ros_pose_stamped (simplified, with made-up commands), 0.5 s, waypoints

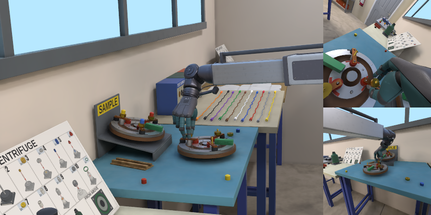R 728 -188 924, 1 -1 -100, 17 99 -1, 28, tips 15 26 122, 24 69 123, 6 69 123, -8 31 78, -18 32 70. Base. Camera 369 1379 1369, 28 -94 -21, -96 -27 -4
pose: {position: {x: 0.7283, y: -0.1875, z: 0.9241}, orientation: {x: 0.086, y: 0.996, z: -0.006, w: 0.005}}
gripper: {position: 0.0282}
thumb: {thumb_x: 0.0149, thumb_y: 0.0260, thumb_z: 0.1219}
index: {index_x: 0.0239, index_y: 0.0692, index_z: 0.1234}
middle: {middle_x: 0.0064, middle_y: 0.0692, middle_z: 0.1226}
ring: {ring_x: -0.0085, ring_y: 0.0313, ring_z: 0.0782}
little: {little_x: -0.0185, little_y: 0.0320, little_z: 0.0701}
base: {forward: 0.0000, left: 0.0000, turn_left: 0.000}

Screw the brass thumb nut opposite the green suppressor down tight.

pose: {position: {x: 0.7293, y: -0.1875, z: 0.9253}, orientation: {x: -0.292, y: 0.956, z: 0.000, w: 0.002}}
thumb: {thumb_x: 0.0148, thumb_y: 0.0261, thumb_z: 0.1219}
index: {index_x: 0.0238, index_y: 0.0698, index_z: 0.1230}
middle: {middle_x: 0.0065, middle_y: 0.0694, middle_z: 0.1226}
ring: {ring_x: -0.0084, ring_y: 0.0313, ring_z: 0.0780}
little: {little_x: -0.0183, little_y: 0.0320, little_z: 0.0703}
base: {forward: 0.0001, left: 0.0001, turn_left: 0.000}
